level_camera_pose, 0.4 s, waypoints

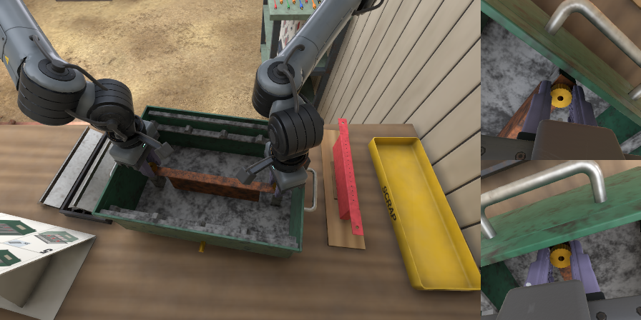R -223 509 289, 0 100 0, 30 0 95, 24. L 82 509 235, 0 100 0, 30 0 -95, 24. Base. Camera 640, -1 86 51, 100 1 0
R444627322500600500530500595024 L520627309500600500530500405024 B500500500

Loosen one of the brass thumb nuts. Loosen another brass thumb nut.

R444627322500600500545500589039 L521627309500600500514500401034
